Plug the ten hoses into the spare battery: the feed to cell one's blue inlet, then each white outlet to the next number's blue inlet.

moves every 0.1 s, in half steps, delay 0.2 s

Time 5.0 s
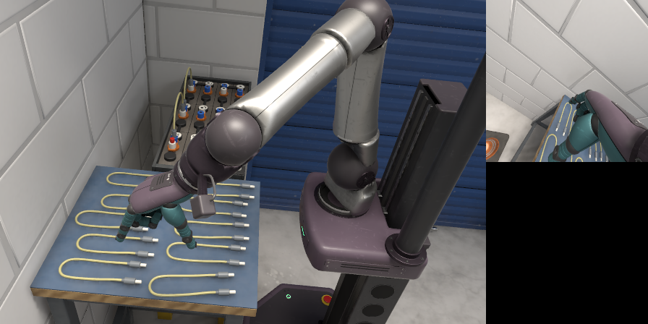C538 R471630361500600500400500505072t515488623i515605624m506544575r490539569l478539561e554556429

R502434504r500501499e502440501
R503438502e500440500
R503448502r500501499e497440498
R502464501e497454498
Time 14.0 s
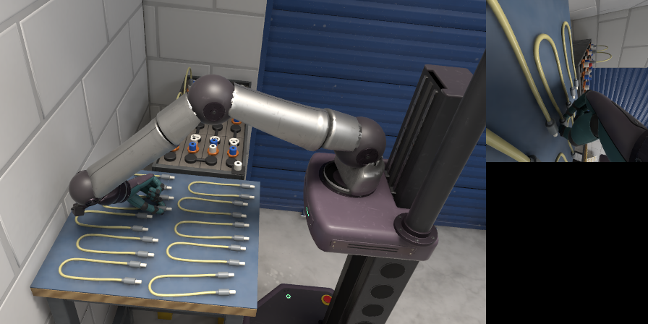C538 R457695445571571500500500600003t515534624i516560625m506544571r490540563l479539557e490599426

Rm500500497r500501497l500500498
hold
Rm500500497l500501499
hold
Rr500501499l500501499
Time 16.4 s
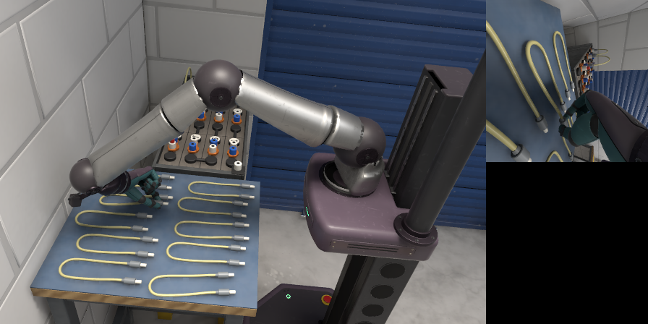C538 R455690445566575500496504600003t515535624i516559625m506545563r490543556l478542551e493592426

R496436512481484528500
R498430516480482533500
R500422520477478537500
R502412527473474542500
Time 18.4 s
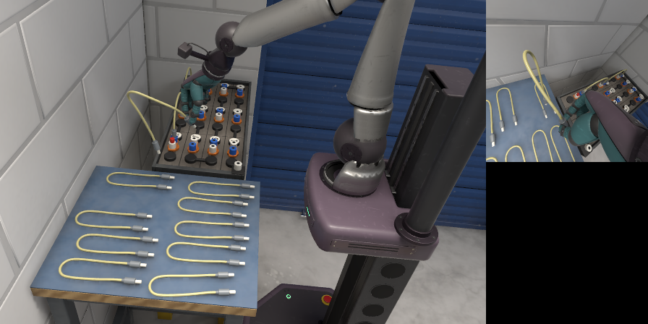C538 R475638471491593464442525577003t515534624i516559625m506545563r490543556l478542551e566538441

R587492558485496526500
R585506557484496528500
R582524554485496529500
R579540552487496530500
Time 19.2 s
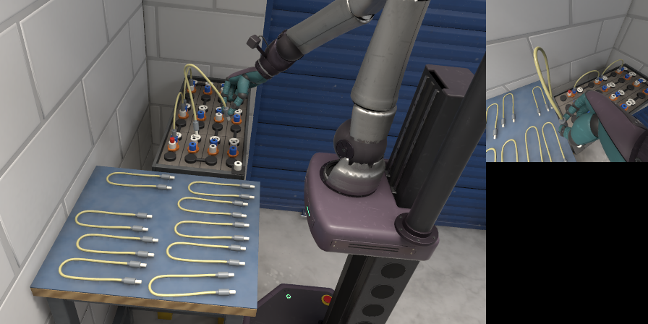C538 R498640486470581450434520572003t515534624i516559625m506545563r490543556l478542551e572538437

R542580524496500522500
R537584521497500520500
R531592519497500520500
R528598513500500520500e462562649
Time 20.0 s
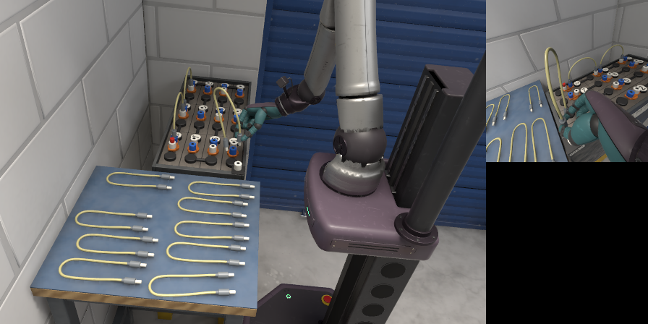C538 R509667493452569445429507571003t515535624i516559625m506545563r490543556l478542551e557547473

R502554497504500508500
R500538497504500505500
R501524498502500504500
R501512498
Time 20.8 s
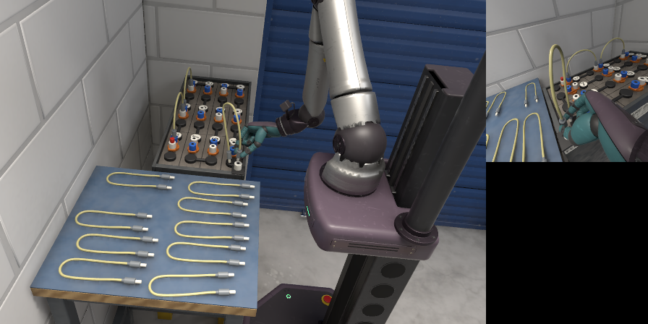C538 R509680493447566447429500571003t515535624i516559625m506545563r490543556l478542551e553561493

hold
R501500496
hold
hold
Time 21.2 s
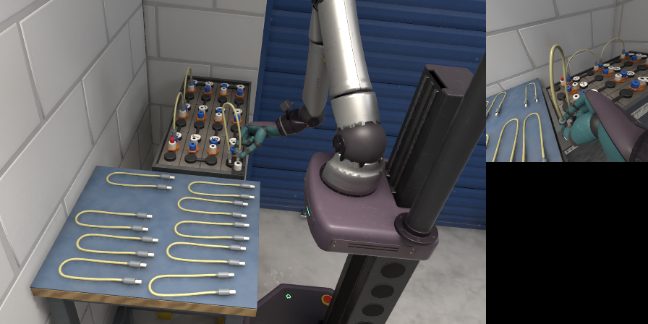C538 R509680493447566447429500571003t515535624i516559625m506545563r490543556l478542551e553561493

hold
hold
R503502500
R503506500498500499500
R504510501
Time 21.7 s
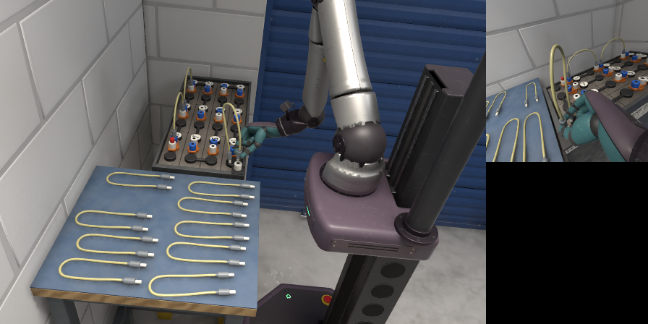C538 R509680493447566447429500571003t515535624i516559625m506545563r490543556l478542551e553562493

R503510500
R503510500
R501510498
R501508498
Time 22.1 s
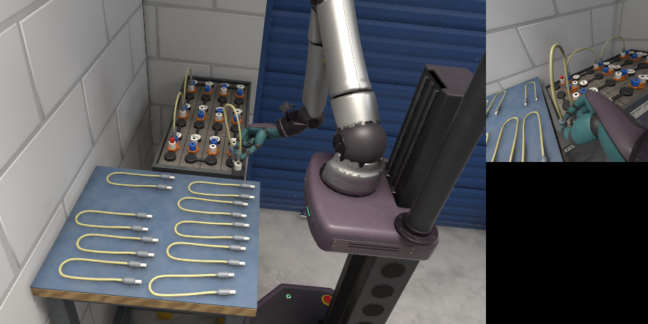C538 R510681493448566447429501571003t515535624i516559625m506545563r490543556l478542551e553562494

hold
hold
Rt502511496i502489496
hold
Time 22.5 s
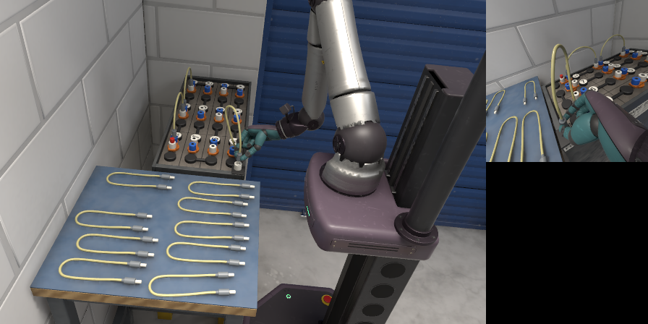C538 R510683493448566447429501571003t515535624i516559625m506545563r490543556l478542551e553564495

hold
hold
R500502497t501512497i502488496
R500504497i502487496
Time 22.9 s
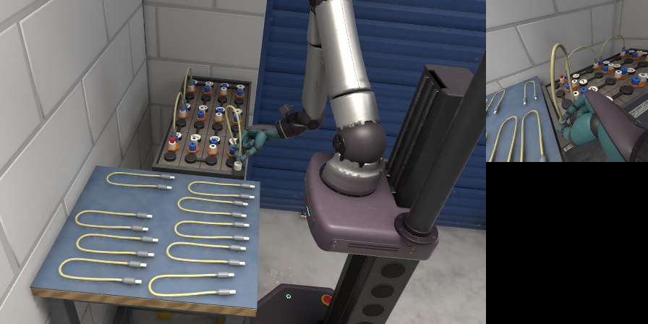C538 R510683493448566447429501571003t515535624i516559625m506545563r490543556l478542551e553564495

R500508497t501513496
R500512497
R500516497t501516495i502484494
R500516497t501518493i503481492
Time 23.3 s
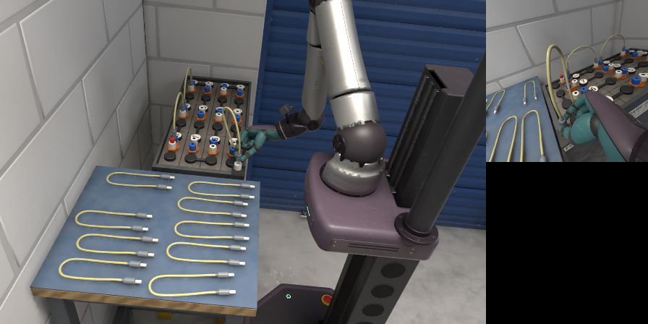C538 R510683493448566447429501571003t515535624i516559625m506545563r490543556l478542551e552564495

R501516498t501521492i504478491
R501512498t502524490i505476489
Rt501526489i504473488
Rt501527488i505472487
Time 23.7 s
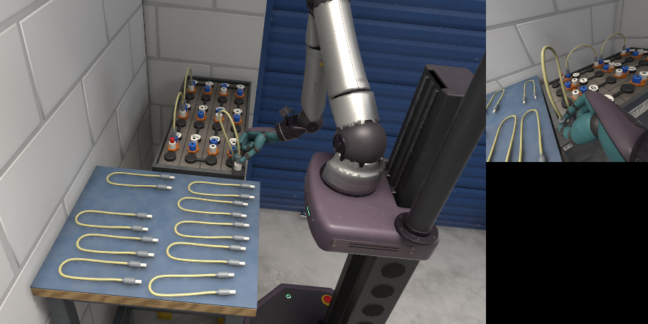C538 R510685493447566447429501571002t517535624i517559625m506545563r490543556l478542551e552566497

hold
hold
hold
R501502498t500519493i504480492
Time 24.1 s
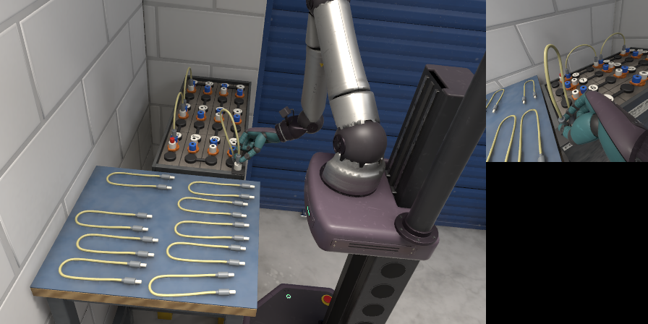C538 R510685493447566447429500571001t517536624i516559625m506545563r490543556l478542551e552566497

R501494498500500500500t500506498i501494498
R498484499t500499500i499501500
R497472498502500501500t500497500i498503500
R496466499t501497500i499503500
R496466499t501498500
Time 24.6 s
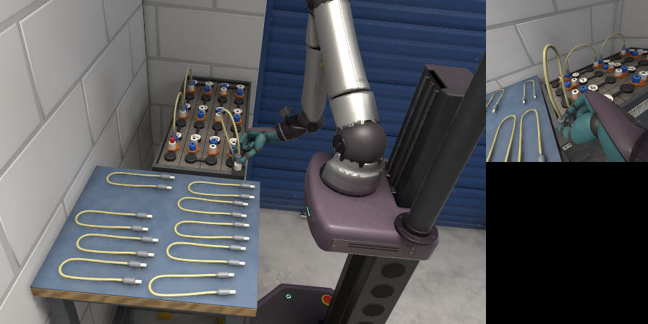C538 R510684493447566447429501571003t517534624i516560626m506545563r490543556l478542551e552566497

hold
R498486499t499499500m500499503r500499502l500499502
R500494500t498499500r500499504l501498503
Rt498499500m500499507r500497505l501498506
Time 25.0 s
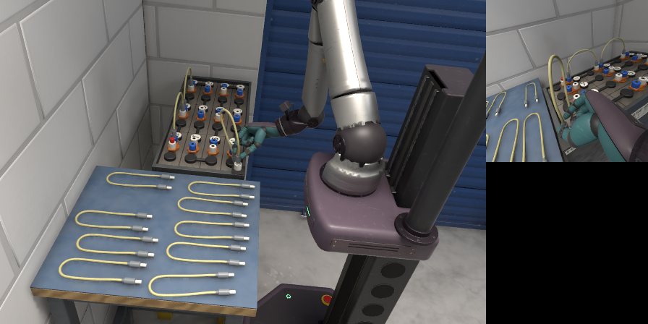C538 R509680493447566447429500571008t518532624i516563626m506545563r490543556l478542551e553561493

Rm500500505r500499506
Rt499499500m500500503r500500504l500500503
Rt499504500i500494500m500500505r500500504l500500503
hold
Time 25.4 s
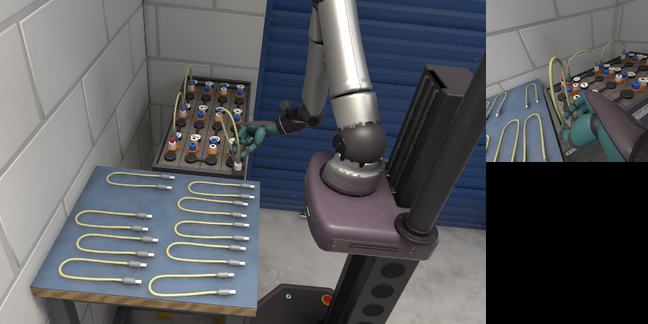C538 R509679493447566447429500571008t516531624i515564626m507544569r490540562l479539557e553561492

R501498498t500504500i501494500
Rt500504500i501493500r500500501
Rt500504500i501494500
Rt500504500i501493499
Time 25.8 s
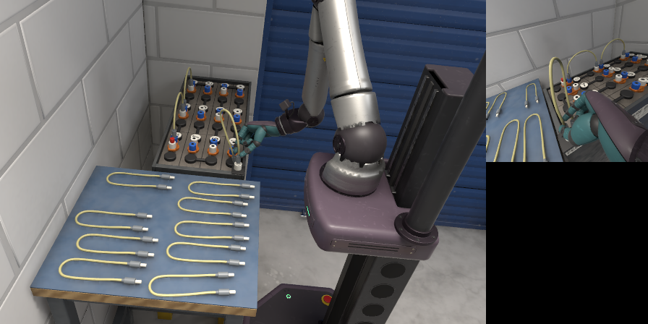C538 R509679493447566447429500571002t515534624i516559626m507544573r490540565l478539559e553561492

R501500498t500501500i501492498
Rt500507498i501490497r500500499
Rt501511497i502487496m500500497r500500497l501500497
hold
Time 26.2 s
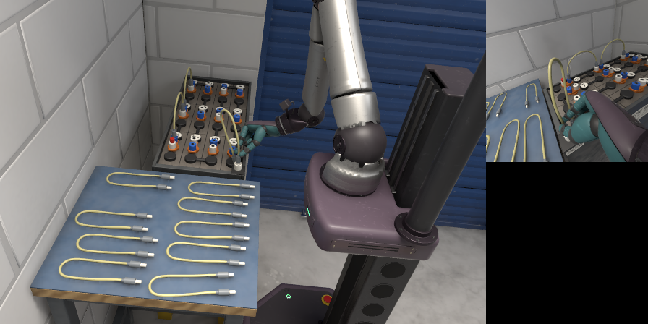C538 R509679493447566447429500571000t515536625i516554626m507544574r490540566l478539560e553561492

Rt501509497i502490496m500500497r500500497
R501504498m500500497r500500497l500500498
R501510498m500500497l500500498
R501514498t501509497i502488496m500500497r500501498l500501498
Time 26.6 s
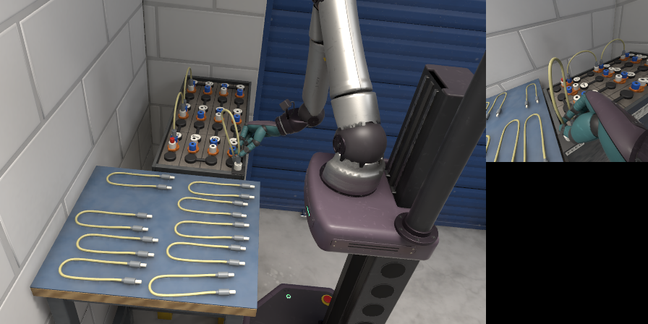C538 R509679493447566447429500571000t515536625i517553626m507544571r490540563l479539557e553561492

R502520497t501510497i502487496
R502524497501500498500t500511497i501486495l500501499
R502528494t499513496i501485494m500500499r499501499
R501528496t498514496i502483494
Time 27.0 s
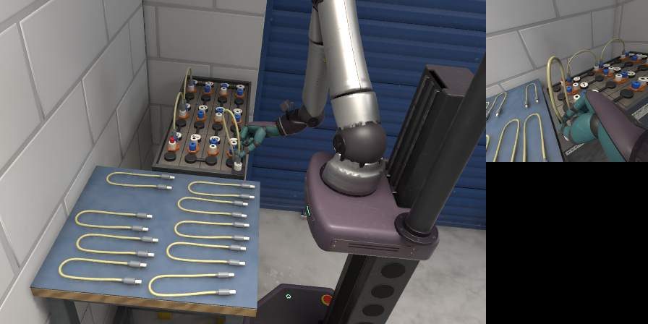C538 R509680493447566447429500571000t517536624i518553626m507544567r490541560l479540555e553562493

R502528494t498515495i503482493r500501499l500500499
hold
Rt499517494i504480492m500500499r500501499
R499514494t499518494i504479492m500501498r500500498l500500499
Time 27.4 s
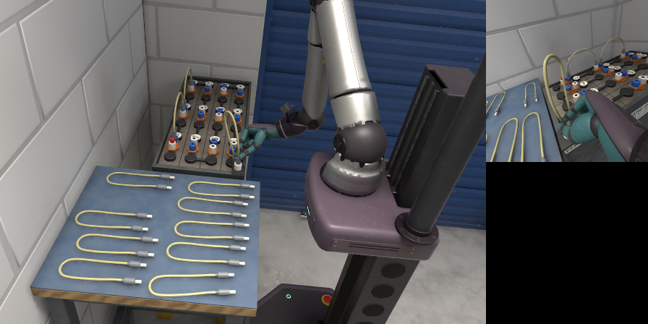C538 R509682493446566447429499571000t518537624i516554626m507544567r490542559l478541554e553564495

R501506496t499519493i504478491r500500498
R500500497t499520492i504477490m500501498l500501499
R500496497
Rt499521492i504476489r500501499l501501499
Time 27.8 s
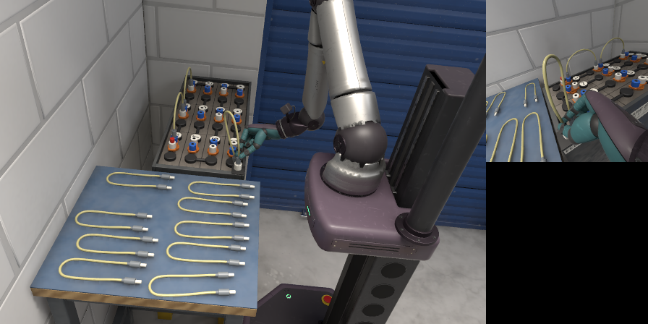C538 R509681493446566447429499571000t518536624i516553626m507545565r490542558l478541553e553564495

hold
Rm500500499l500500499
hold
hold
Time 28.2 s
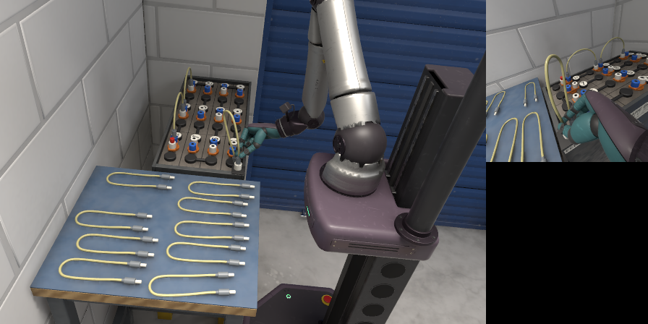C538 R509681493447567447429500571000t518537624i516554626m507545564r490543557l479542551e553563494

R506496505501496498500t499518493i504479491m500500501
R514492515501492498500t498508497i502491496m500499505r500499502l500500502
R519486527505484496500t497496500i499506499m500498508r500498506l501498503
R524482538506478495500t497492500i499510499m500500506r500498508l501498507
R520482543506470492500t497491500i498513499m500500506l501498506
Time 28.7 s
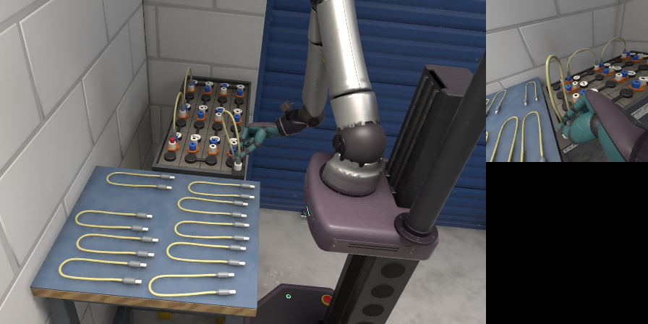C538 R510681494449567446427500569000t518537624i516554626m507544566r490542558l478542552e553562493

R513484540504464491500t499494500i499508500m500499503r500499504
R498488539504456488500m499499503r500500502l500500502
R488490539505450486500i500500501
R475496539506440485500
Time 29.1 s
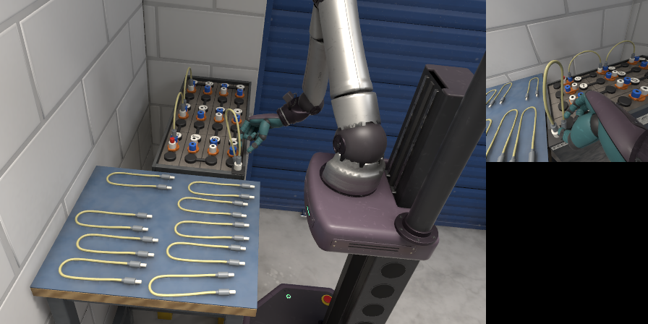C538 R513678499458570442419501559010t515529624i515565625m507544573r490540565l479539558e553560492

R465502536506434485500
R455508529506430485500
R453514519508430483500
R457518507506434485500
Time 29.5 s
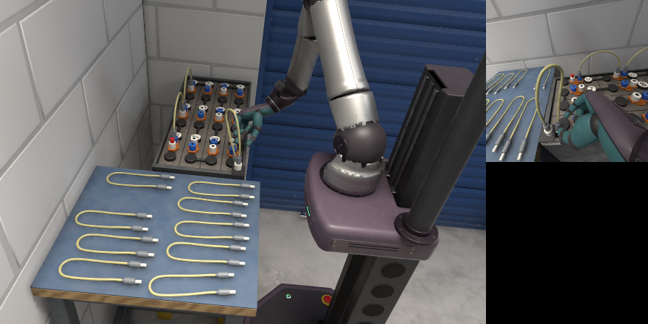C538 R511678505485574435405506529011t515528624i515565626m506543574r490540566l479539559e548562492

R465522496506440485500
R474522488506448489500
R480522483504456491500
R487522478505464494500
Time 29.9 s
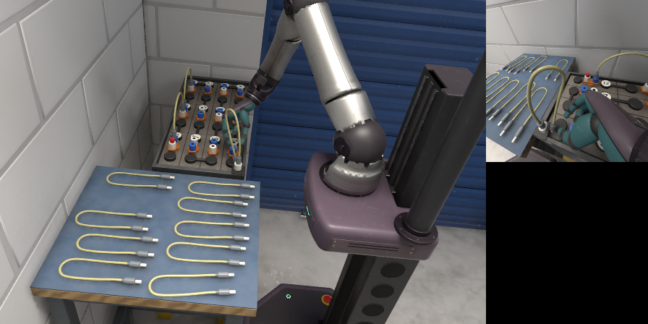C538 R505681507513576437401514496011t515528624i515565626m506543574r490540566l479539559e539568493

R492524474505468494500
R500526470505472494500
R505528466504476495500
R509526464502480497500
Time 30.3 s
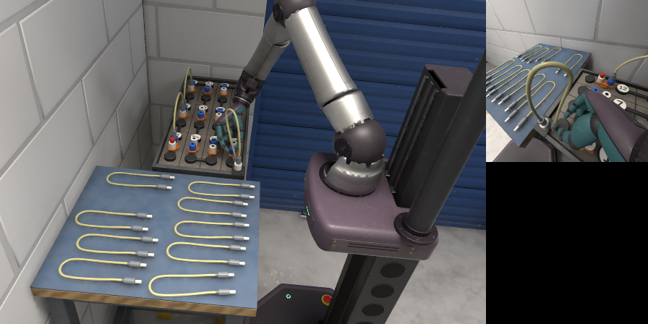C538 R503685504529577443404518477011t515528624i515565626m506543574r490540566l479539559e533572493

R511524468501486498500
R510516477
R507508488501496498500
hold
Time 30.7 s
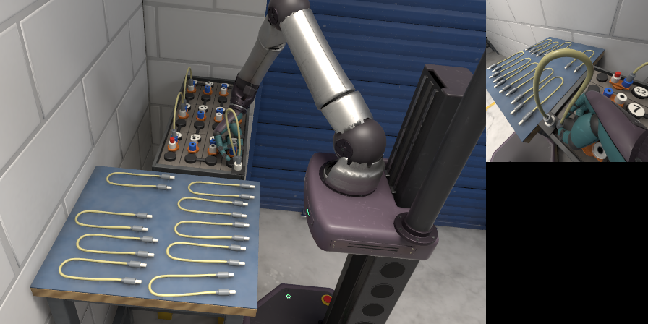C538 R505689499536577447408520467011t515528624i515565626m506543574r490540566l479539559e530573492

hold
hold
R503500500491498506500t500504501i500494500
R504502501484496508500e502526524
R506504502484496508500t500504500i500493499
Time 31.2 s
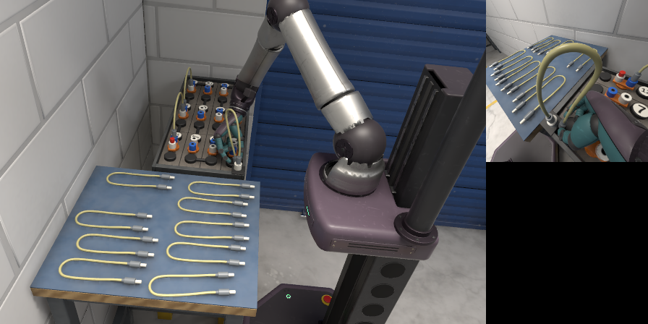C538 R505689499537577448408521466011t515528624i515565626m506543574r490540566l479539559e529573492

Rt500506500i501493500
Rt500501500i500497500
Rt500507498i501494498m500500499r500500499
Rt501513495i502488495m501500497r500500497l500500497
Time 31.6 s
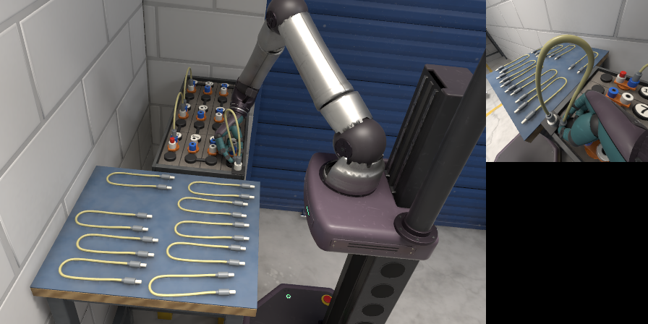C538 R505690499535574443408516463004t515532625i516559626m506543574r490540566l479539559e529577495

Rt502518494i503485494l501500497
Rt502516495i503485494m500500497r500500497
Rt502516495i503484494m500500497r500500497l501501498
Rm500500497l500500498
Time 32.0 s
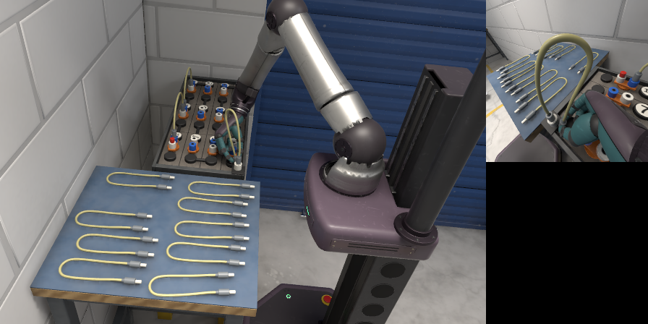C538 R506690499535574443408515463002t515534624i516558626m507543572r490540564l479539557e529577495

Rm500500497r500500497l500500498
R501496498t502518494i502483493m500500497l500500498
R503486500500500503500t502519493i502481492m500500497r500500497l500501498
R502474504504502505500t502520493m500500497l500501498
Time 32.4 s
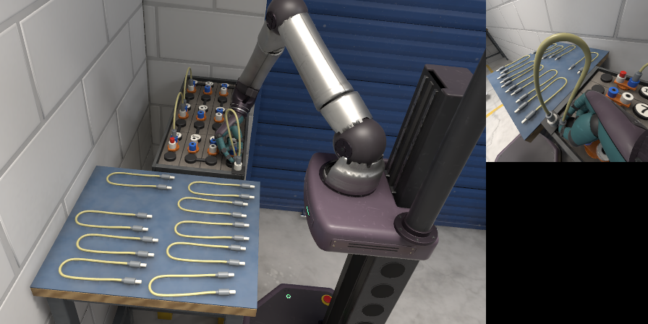C538 R506690499535574443408515463002t515534624i517558626m506543568r491540561l479540555e529577495

R502460511507504510500m500500497r499501498l500501498
R502450521514504515500m500501498
R501446536519506522500m500501498l500501499
R501446546525506527500r500501499
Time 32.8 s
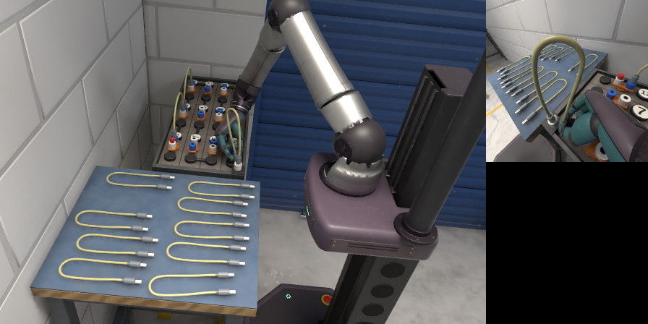C538 R506687499533575443408514464002t515534624i516557625m507544565r490541558l479541552e531575494

R500458550525508527500
R498470549523506525500
R498484539518504519500r500502499
R498494526515502514500
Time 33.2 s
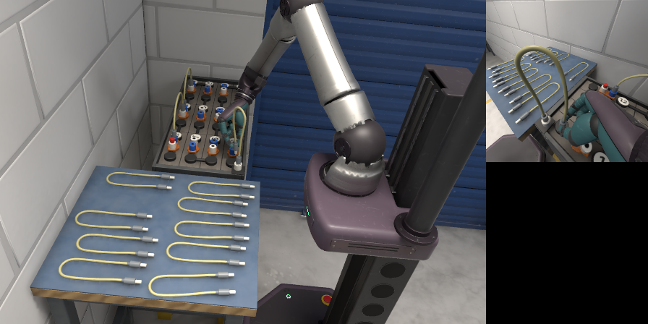C538 R505681505524583450406507467002t515534624i516557625m507545563r490542557l478542551e537568491

R499498514
hold
hold
hold
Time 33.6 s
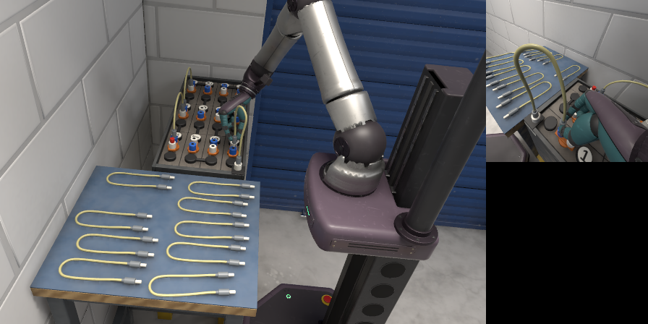C538 R504679511514590459405501470002t515534624i516557625m507545563r490543556l478542551e540566491

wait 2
R501504498499500502500
R501508498
R501512498
R501512498
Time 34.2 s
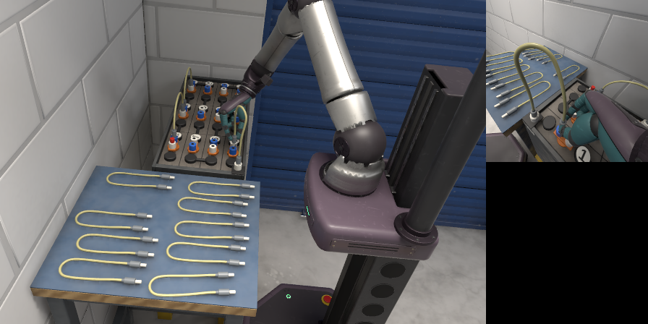C538 R504679512513590459405500470002t515534624i516557625m507545563r490543556l478542551e541566491

R501512498
R501510498
R503508500
Rt503519493
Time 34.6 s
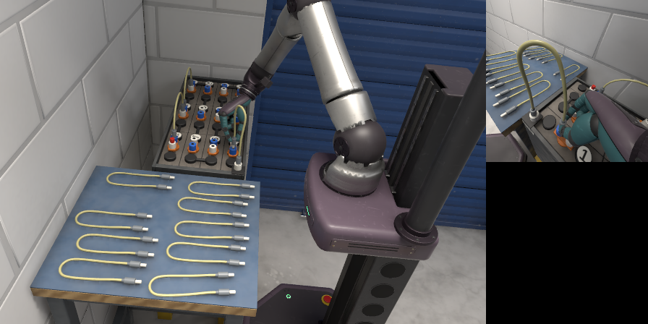C538 R504681512512590459405499470002t515534624i516557625m507545563r490543556l478542551e540567493

R503502500
hold
R501502498
hold
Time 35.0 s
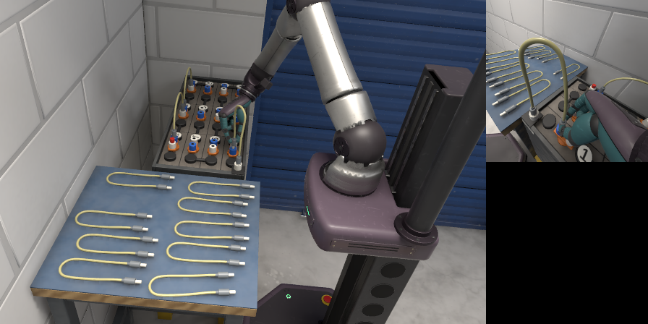C538 R504681512512590459405499470002t515534624i516557625m507545563r490543556l478542551e540568493

hold
R501502498
R503506500
R503512500
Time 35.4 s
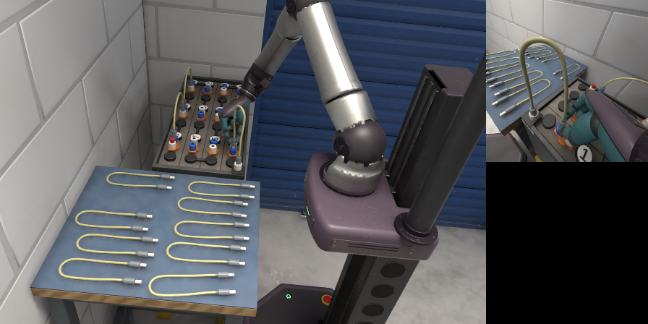C538 R504682512512590459405499470002t516534624i516558625m507545563r490543556l478542551e540568493

R503516500e491510506
R503518500
R504520498t500518494
R504520498
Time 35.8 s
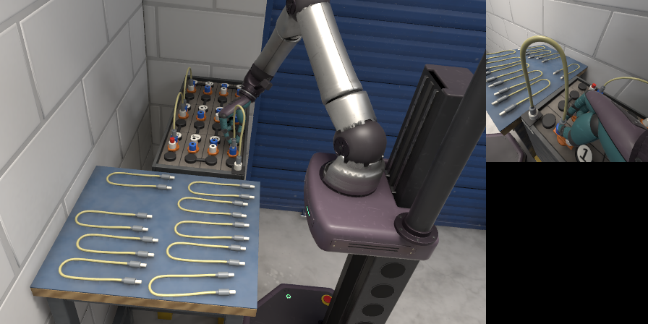C538 R504682512512590459405499470002t517534624i516558625m507545563r490543556l478542551e540568494

hold
hold
hold
R502504497t499514496i502486495
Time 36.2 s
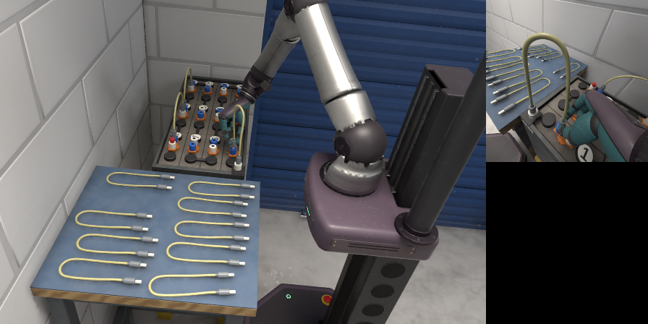C538 R504683512512590459405499470002t517534624i516557625m507545563r490543556l478542551e539569494

R502496497500500500500t500505499i501495499
R502486497t500499500i500501500
R502478497t500497500i500503500
R502472497t500496500i499504500
R502470497
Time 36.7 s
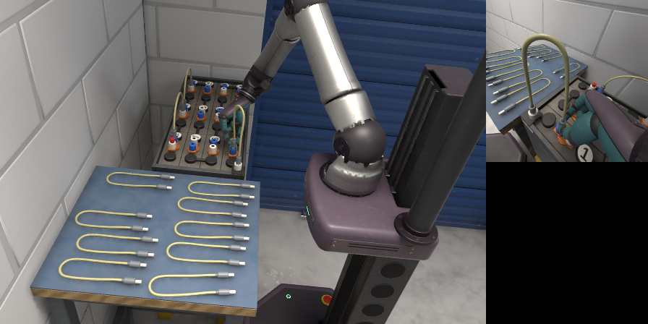C538 R504683512512590459405499470004t517533625i516559626m507545563r490543556l478542551e539569494

Rt500499500i500503500m500500502r500499502l500499501
R501488496t499500500m500499505r500498504l501498503
Rm500499504r500496505l501498505
R502498497501500498500m500499507r500498506l500500504
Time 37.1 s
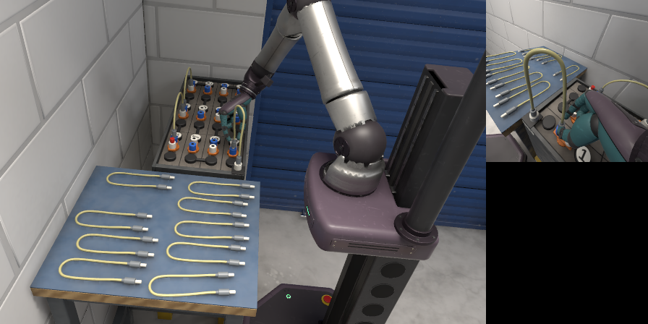C538 R504679512512590459405499470009t517530625i515563626m507545564r490543557l478541552e540566492

R501498498t499500500m500500504r500500504l500500502
Rm500501504r500501503l500500502
R501498498500500500500i499500500m500500502r500500502
Rt499506500i500494500m500500503r500500503l501499503
